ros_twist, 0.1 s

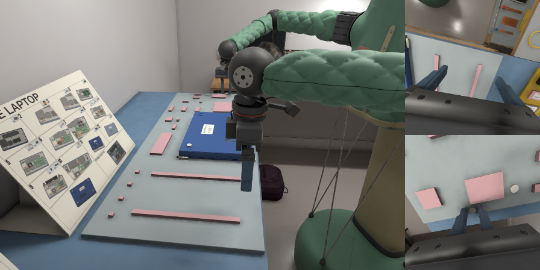R 562 -446 28, 0 0 -100, 96 -29 0, 26. L 743 418 134, 0 0 -100, 30 95 0, 110. Base. Camera 921 911 467, -15 -89 -44, -98 18 -1

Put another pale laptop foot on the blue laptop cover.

right_twist: {linear: {x: -0.002, y: 0.004, z: -0.003}, angular: {x: 0.00, y: 0.00, z: 0.00}}
right_gripper: {position: 0.000}
left_twist: {linear: {x: 0.000, y: 0.000, z: 0.000}, angular: {x: 0.00, y: 0.00, z: 0.00}}
left_gripper: {position: 0.110}
cmd_vel: {linear: {x: 0.000, y: 0.000}, angular: {z: 0.00}}
